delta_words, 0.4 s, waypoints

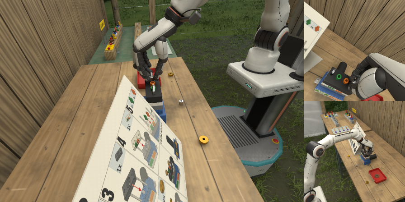R -16 282 500, 1 100 0, -100 1 3, 7, tips 21 52 177, 30 80 178, 6 80 178, -18 74 173, -39 78 155. Camera 439, -3 63 78, 100 6 0

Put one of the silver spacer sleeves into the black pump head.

R right 0 open 1t500499500i500501500m500501500r500501500l500501500
